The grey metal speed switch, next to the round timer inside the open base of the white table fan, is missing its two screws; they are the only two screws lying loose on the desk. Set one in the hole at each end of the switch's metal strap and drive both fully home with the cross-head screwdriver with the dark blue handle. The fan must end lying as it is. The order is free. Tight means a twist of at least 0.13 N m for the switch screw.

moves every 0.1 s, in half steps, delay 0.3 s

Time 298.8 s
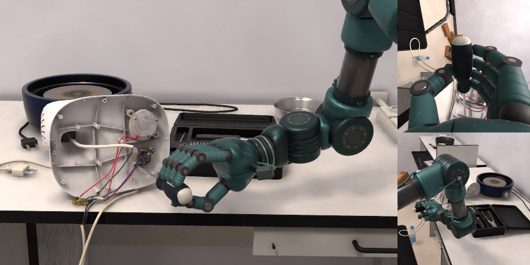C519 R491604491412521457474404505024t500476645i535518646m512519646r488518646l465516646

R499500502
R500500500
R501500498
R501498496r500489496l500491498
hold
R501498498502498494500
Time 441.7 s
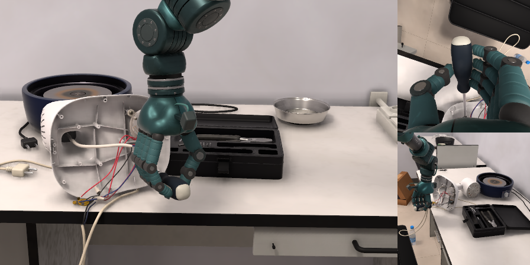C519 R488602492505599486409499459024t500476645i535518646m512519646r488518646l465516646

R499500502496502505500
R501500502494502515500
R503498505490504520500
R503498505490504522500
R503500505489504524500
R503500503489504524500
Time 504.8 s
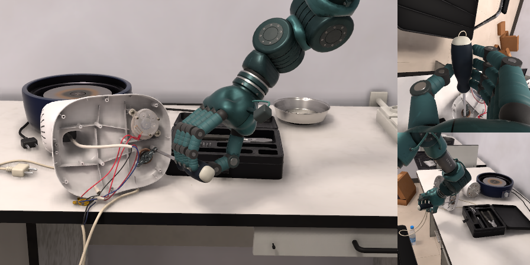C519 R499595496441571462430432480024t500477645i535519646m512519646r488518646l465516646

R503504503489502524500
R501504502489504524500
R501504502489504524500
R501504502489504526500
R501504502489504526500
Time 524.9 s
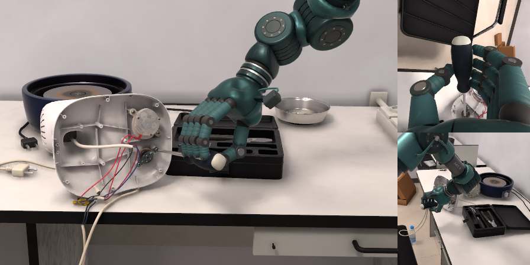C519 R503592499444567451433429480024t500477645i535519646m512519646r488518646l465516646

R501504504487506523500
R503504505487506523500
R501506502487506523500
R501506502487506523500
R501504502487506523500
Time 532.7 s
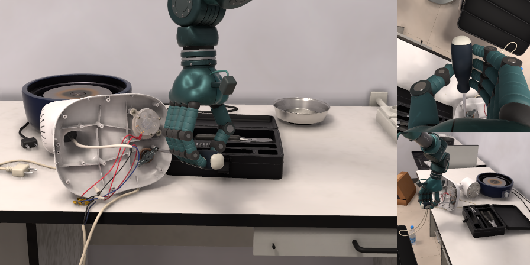C519 R501592498499597475412487454024t500477645i535519646m512519646r488518646l465516646

R505500505487506525500
R503502505487506525500
R503502505485506523500
R503502505485506523500
R503500505487506523500
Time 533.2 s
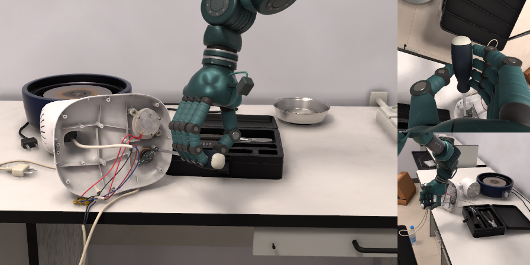C519 R502592499478591465415465461024t500477645i535519646m512519646r488518646l465516646

R503502505487506523500
R503502505487506523500
R503502505487506523500
R503504505485506523500
R503504503485504523500
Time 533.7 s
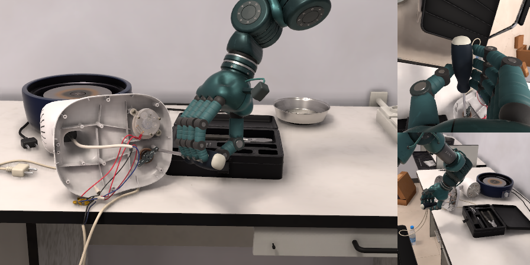C519 R503592499459580457422444470024t500477645i535519646m512519646r488518646l465516646

R503504503487506523500l500490496
R501502502487506523500
R501504502487506523500
R503504505487506523500
R503504505485506523500
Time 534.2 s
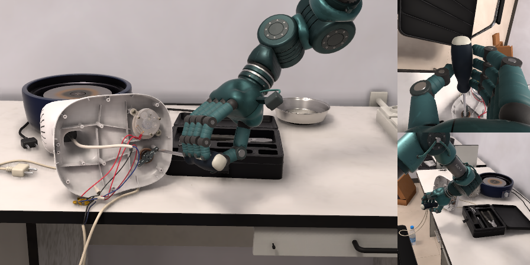C519 R503593499443565450434427482024t500477645i535519646m512519646r488518646l465516646

R501504502485506523500
R501504502487506523500
R501504502487506523500
R501504502487506523500
R501504502487506523500
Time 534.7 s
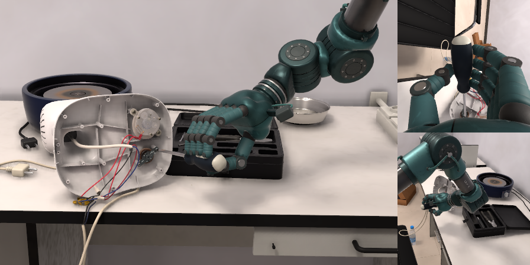C519 R504593499430548447448415493024t500477645i535519646m512519646r488518646l465516646

R501504502488504522500
R501502504492502514500
hold
R499500502
hold
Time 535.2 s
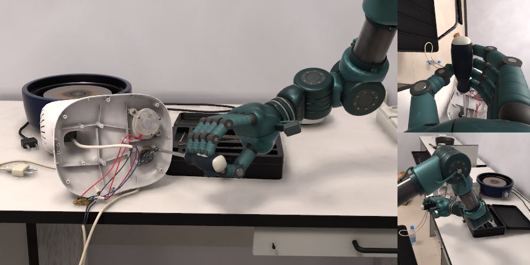C519 R504594499421530446463407503024t500477645i535519646m512519646r488518646l465516646

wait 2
R500500500
R502498499
R503498497
R503498497501500498500
R501496498508498488500
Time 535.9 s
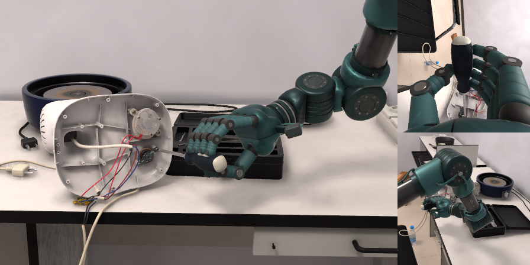C519 R504594499421529447464407504024t500477645i535519646m512519646r488518646l465516646

R499494498515494477500
R497494497516492471500
R496494499517492469500
R496494501519492470500
R496494499519492470500
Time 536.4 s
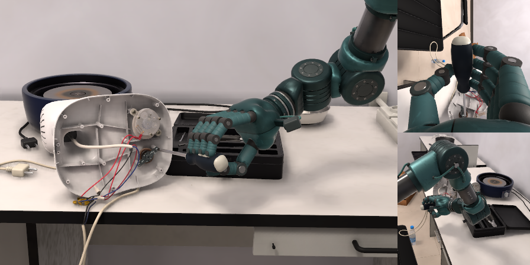C519 R504593499429546447449414494024t500477645i535519646m512519646r488518646l465516646

R496494499519492470500
R496492499519492468500
R494494498519492468500
R494496498519492470500
R494496498519492470500
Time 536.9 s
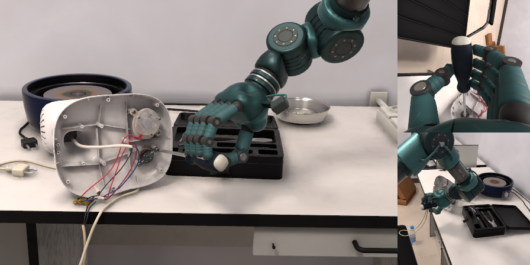C519 R504592499446569451431431478024t500477645i535519646m512519646r488518646l465516646

R494494498517492469500
R495494496517492469500
R495496496519492468500
R495498496519492468500
R492498498519492470500
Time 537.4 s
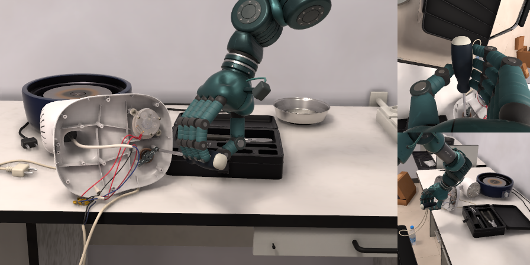C519 R503592498471587460417456464024t500477645i535519646m512519646r488518646l465516646

R492498498519492470500
R493498496519492470500
R495498496519492470500
R495500496519492468500
R493500496519492468500
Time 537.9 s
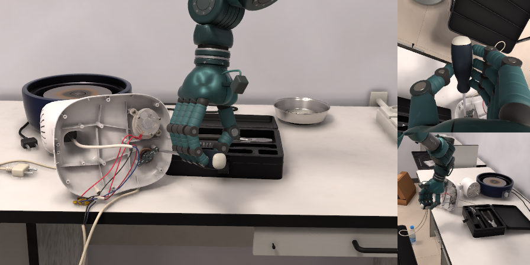C519 R502591498499597474412487454024t500477645i535519646m512519646r488518646l465516646

R493502496519492470500
R493502496519492470500
R493504496519492468500
R493502496519490468500
R495504496519492470500
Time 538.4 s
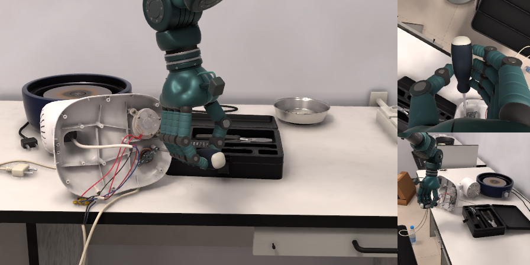C519 R501591497529595492417521448024t500477645i535519646m512519646r488518646l465516646

R497502495512494480500
hold
hold
R499502502501500498500
hold
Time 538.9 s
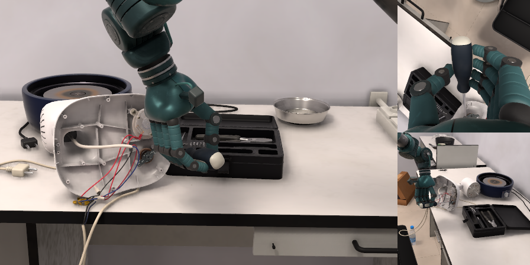C519 R501591497544590503425539447024t500477645i535519646m512519646r488518646l465516646

hold
hold
R502500501
R501502502
hold
R499500502
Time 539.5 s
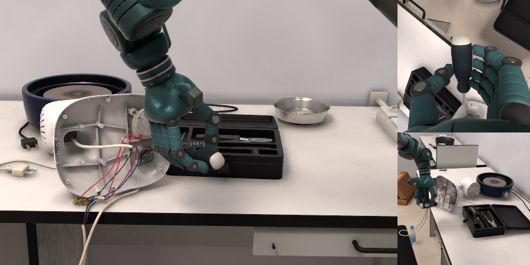C519 R501592497545589503425540447024t500477645i535519646m512519646r488518646l465516646

R499500502
R499500502
hold
hold
R499500502
hold
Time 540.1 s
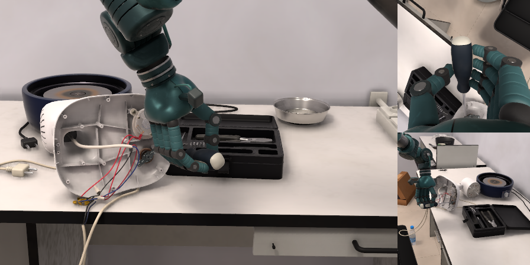C519 R501592498545589503425540447024t500477645i535519646m512519646r488518646l465516646

R498500501
hold
R498500501498502506500
R499500504495502511500
R501500504492502512500
R501498504492504514500
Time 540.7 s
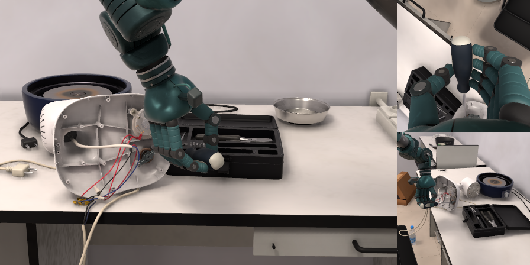C519 R500592498544590502424539448024t500477645i535519646m512519646r488518646l465516646

R501498504491504516500
R503498505491504518500
R501498504488504520500
R503498505488506522500
R503498505487506523500
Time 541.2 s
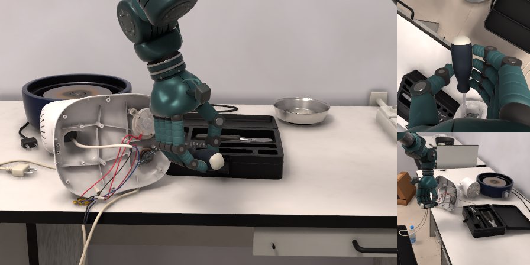C519 R501592498533594495419525448024t500477645i535519646m512519646r488518646l465516646

R503500505485506525500
R503500505485506525500
R503498505487506523500
R503498505487506523500
R503500505485506523500
